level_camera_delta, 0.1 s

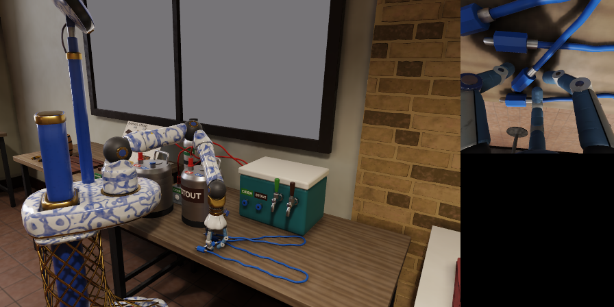R -60 733 1205, -5 100 -2, 52 1 -86, 37, tips 0 -45 146, 15 9 146, -15 9 146. Base. Camera 752, 0 26 96, 100 -1 0

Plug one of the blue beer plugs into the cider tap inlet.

R500500500500500500491t500521500i500500500m500500500 B500500500
